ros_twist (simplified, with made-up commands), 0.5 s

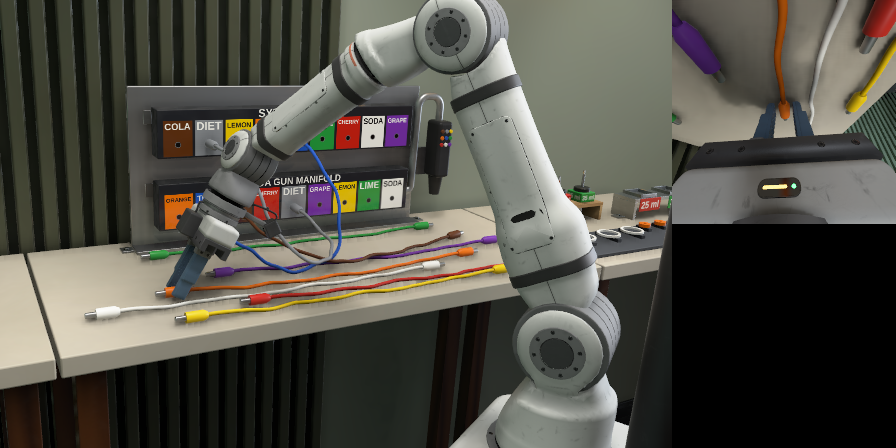R 603 145 16, 25 44 -87, -87 49 0, 24. Base. Camera -146 845 421, 53 -80 -28, -82 -57 5

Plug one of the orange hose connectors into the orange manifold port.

twist: {linear: {x: 0.000, y: 0.001, z: -0.001}, angular: {x: 0.00, y: 0.00, z: 0.00}}
gripper: {position: 0.002}
cmd_vel: {linear: {x: 0.000, y: 0.000}, angular: {z: 0.000}}
